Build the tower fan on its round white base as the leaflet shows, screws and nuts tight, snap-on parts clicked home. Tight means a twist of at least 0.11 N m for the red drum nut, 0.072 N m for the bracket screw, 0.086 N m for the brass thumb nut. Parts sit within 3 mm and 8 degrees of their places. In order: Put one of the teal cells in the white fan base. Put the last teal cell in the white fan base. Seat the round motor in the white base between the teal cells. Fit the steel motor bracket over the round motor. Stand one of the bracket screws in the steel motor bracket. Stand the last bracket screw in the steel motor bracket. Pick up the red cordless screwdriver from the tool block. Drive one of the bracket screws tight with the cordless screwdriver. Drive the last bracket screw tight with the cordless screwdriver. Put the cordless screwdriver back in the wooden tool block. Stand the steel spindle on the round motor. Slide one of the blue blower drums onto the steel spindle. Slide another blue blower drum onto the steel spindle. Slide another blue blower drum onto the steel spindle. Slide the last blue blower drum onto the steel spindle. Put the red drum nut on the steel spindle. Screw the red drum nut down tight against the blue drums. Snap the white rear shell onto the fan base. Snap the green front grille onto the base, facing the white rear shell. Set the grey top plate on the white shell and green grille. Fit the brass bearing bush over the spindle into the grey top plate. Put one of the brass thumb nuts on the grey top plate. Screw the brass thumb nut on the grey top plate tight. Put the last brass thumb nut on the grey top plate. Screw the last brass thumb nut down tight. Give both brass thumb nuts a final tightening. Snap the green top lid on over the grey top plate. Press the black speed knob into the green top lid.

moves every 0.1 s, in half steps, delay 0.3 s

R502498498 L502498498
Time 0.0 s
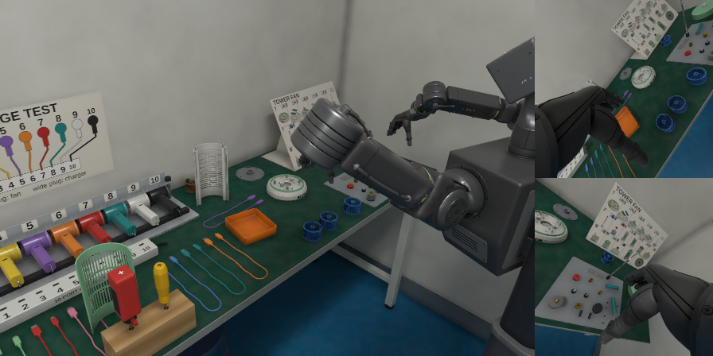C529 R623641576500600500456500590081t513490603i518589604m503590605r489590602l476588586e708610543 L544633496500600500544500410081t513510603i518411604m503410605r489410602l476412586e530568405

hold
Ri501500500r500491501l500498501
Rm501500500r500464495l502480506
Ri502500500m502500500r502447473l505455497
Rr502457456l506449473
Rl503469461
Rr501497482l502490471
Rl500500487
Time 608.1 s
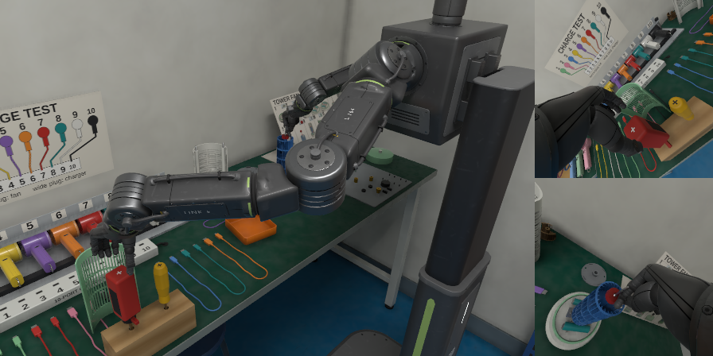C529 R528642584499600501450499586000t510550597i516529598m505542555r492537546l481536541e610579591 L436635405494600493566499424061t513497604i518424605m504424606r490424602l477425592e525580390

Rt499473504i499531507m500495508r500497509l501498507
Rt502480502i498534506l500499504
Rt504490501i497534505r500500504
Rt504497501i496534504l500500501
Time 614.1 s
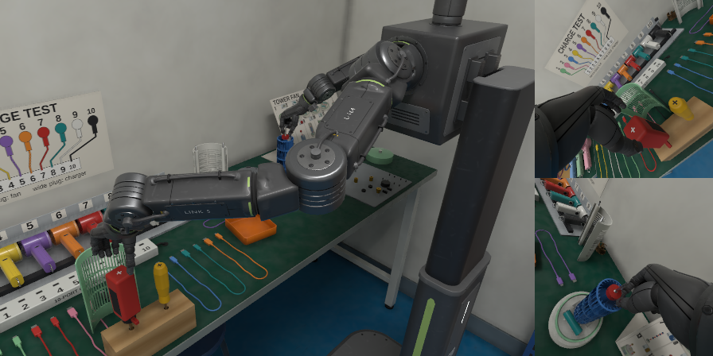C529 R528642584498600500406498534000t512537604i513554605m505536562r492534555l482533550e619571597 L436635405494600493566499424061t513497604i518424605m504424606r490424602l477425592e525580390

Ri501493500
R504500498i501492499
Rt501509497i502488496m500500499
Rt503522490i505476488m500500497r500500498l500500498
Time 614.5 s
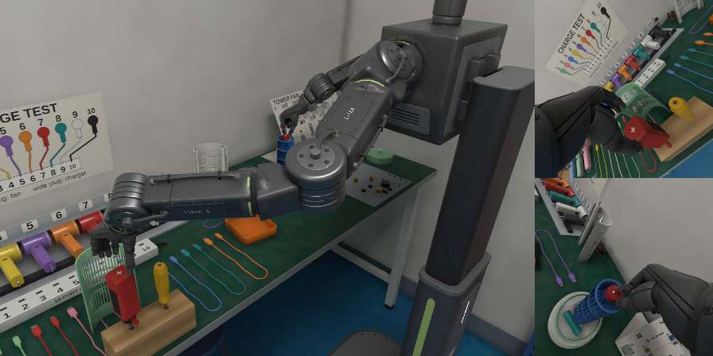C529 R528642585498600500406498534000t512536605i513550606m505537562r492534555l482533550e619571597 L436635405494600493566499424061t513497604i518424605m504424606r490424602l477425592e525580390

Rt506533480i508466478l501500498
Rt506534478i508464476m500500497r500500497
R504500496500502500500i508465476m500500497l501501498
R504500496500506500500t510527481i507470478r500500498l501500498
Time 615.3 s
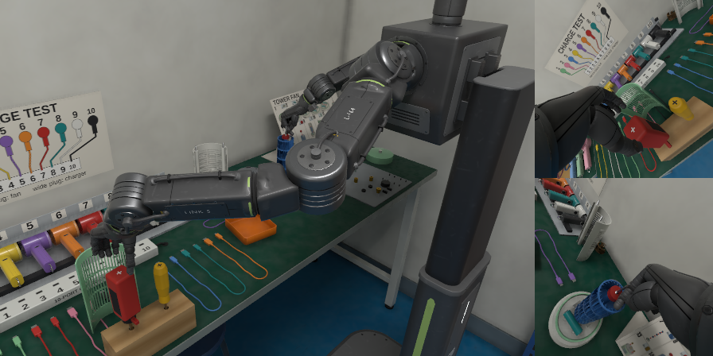C529 R528642585498600500407498536000t508550598i517526596m505539558r492534552l483533547e619571597 L436635405494600493566499424061t513497604i518424606m504424606r490424602l477425592e525580390

R502500496500514500500t507513492i502492494m500500498r500500498l500500498
R502500496500516500500t505505497i501499500m500500498r500501498
R502500496500516500500t504497501i500507505m500500498r500501498l500501498
R502500496500516500500t503489505i499514508m500500498r500501498
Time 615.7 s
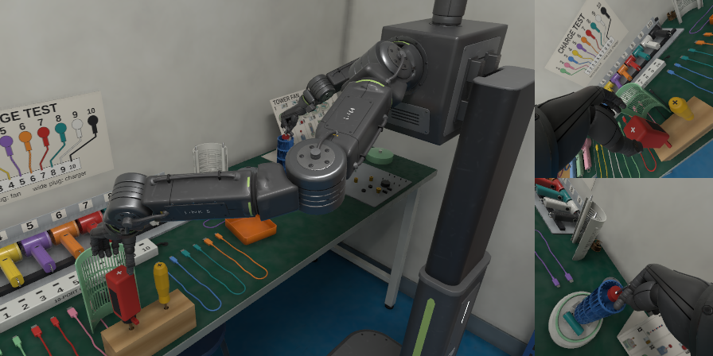C529 R528642584498600500410499543000t509553597i517526596m505542557r492534549l482533545e618572596 L436635405494600493566499424061t513497604i518424605m504424606r490424602l477425592e525580390

R502500498500516500500t502488505i499513506m500498499
R502500498500516500500t503497501i500503501m501497501r499501501l500501501
R500500498500514500500t505512493i503490492m501496501r499501502l500500502
R500500498500514500500t508523485i505481484l500500501
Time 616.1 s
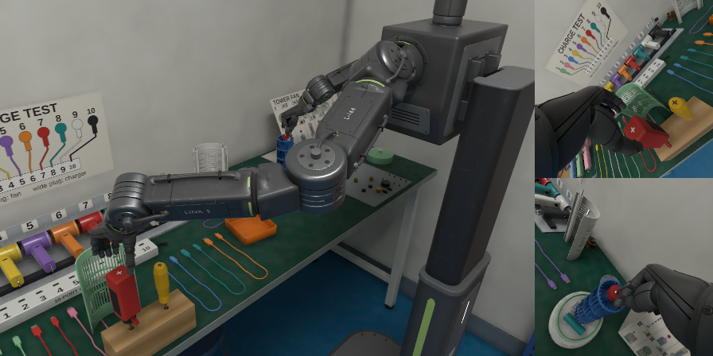C529 R528643584498600500414499551000t509548598i517532601m505543556r492535547l482534542e618574596 L436635405494600493566499424061t513497604i518424605m504424606r490424602l477425592e525580390

R500498498500514500500i504484486m500499499r500501500
R502498498502516500500t508519487i503488491l500501499
R502498498502516500500t508518489i502492495m500499499r500500499
R504498498502516500500t508519490r500500499
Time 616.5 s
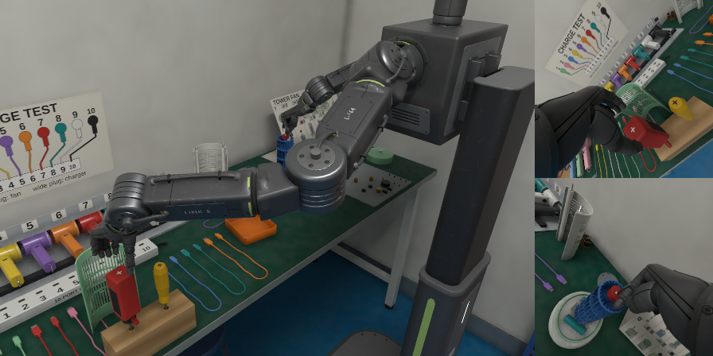C529 R528643584499600500419499558000t508550597i518525595m505540556r491536548l482534544e617575595 L436635405494600493566499424061t513497604i518424605m504424606r490424602l477425592e525580390

R502498498500516500500t508516490i502492493
R502498496500516500500t508517489m500498500e486496496
R502498496500516500500t506513491i501497498m500499499r500501498l500500499
R502498498500516500500t504505497i499506505m500500499l500501498
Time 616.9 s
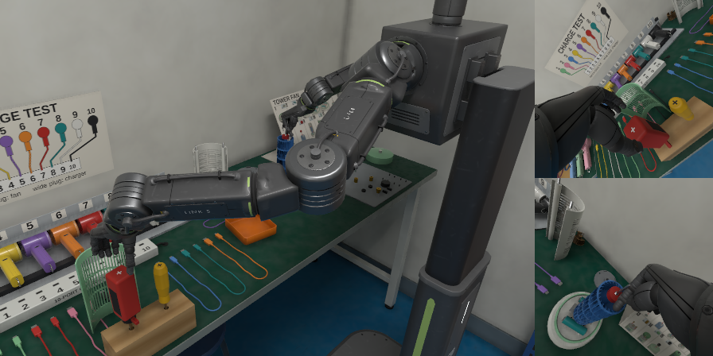C529 R528643584498600501424499565000t509552597i518523594m505542556r491536547l481535543e615576595 L436635405494600493566499424061t513497604i518424605m504424606r490424602l477425592e525580390

R502498498500514500500t503497501i499512508m500501498
R502498498500514500500t502489505i498517510r500501498
R502498500500516500500t502489505i499517509m500498500r500500501l500499501
R502498500500516500500t503493504i500512505m500496501r500499503l501498503
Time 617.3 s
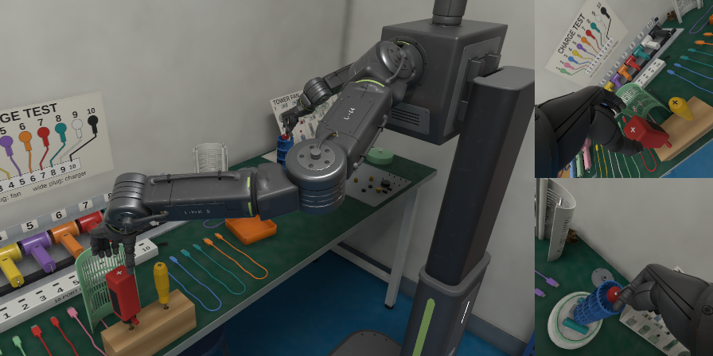C529 R528643584499600500430499572000t509552597i518524596m505543556r492537546l481536542e614576594 L436635405494600493566499424061t513497604i518424605m504424606r490424602l477425592e525580390

R502500500502516500500t504504498i501500499m500496502r500498504l501498504
R500500500502516500500t507521487i505484487m500497501
R500500500500516500500t508524484i505482486m500499499r499500500l501500500
R502498500500516500500t508520486i505486490r500501499l500501499e485498494
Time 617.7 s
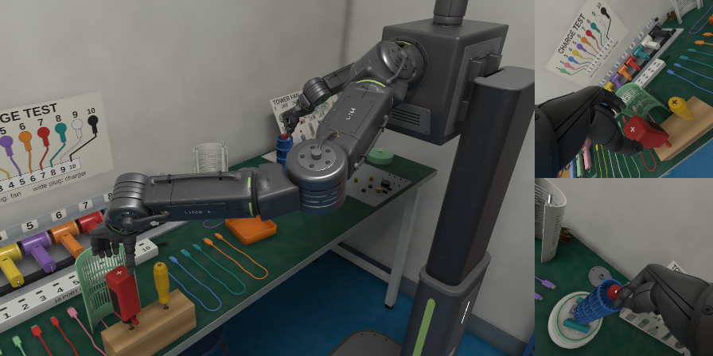C529 R529642584499600500437499577000t508546600i516532601m505540557r492536547l482535543e612577593 L436635405494600493566499424061t513497604i518424605m504424606r490424602l477425592e525580390

R502498498500516500500t509519488i504488491r500501498
R504498498500516500500i502491493l500501499e480486496
R502498498500514500500i502491492m500499499
Ri501494494m500499500
